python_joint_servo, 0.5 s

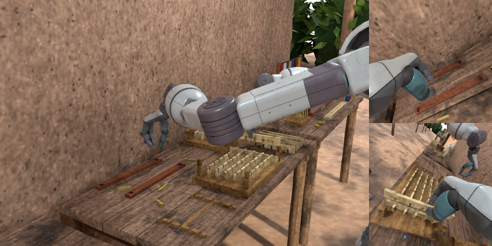R joints 57 55 -57 102 95 -62 -52, 600 -206 151, -1 4 -100, 12 99 4, 0, tips 22 46 152, 25 68 155, 9 56 79. L joints 77 39 -73 84 41 -62 51, 849 196 173, 1 0 -100, -100 -2 -1, 22, tips 21 -37 153, 30 -79 155, 6 -79 154. Torso joints 540. Base. Camera -139 1441 754, 54 -79 -30, -83 -56 0
right.servo_j([0.998, 0.967, -0.988, 1.781, 1.664, -1.078, -0.902])
right.gripper.move(0.000)
right.move_thumb(0.022, 0.046, 0.152)
right.move_index(0.025, 0.068, 0.155)
right.move_middle(0.009, 0.056, 0.079)
left.servo_j([1.336, 0.682, -1.271, 1.468, 0.721, -1.077, 0.891])
left.gripper.move(0.022)
left.move_thumb(0.021, -0.037, 0.153)
left.move_index(0.030, -0.079, 0.155)
left.move_middle(0.006, -0.079, 0.154)
torso.move(0.540)
base.move(0.000, 0.000, 0.000)

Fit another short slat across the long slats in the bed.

right.servo_j([0.993, 0.892, -1.039, 1.769, 1.593, -1.021, -0.850])
right.move_thumb(0.024, 0.059, 0.148)
right.move_index(0.027, 0.054, 0.149)
left.servo_j([1.337, 0.683, -1.270, 1.472, 0.721, -1.079, 0.892])
left.gripper.move(0.023)
left.move_index(0.030, -0.080, 0.155)
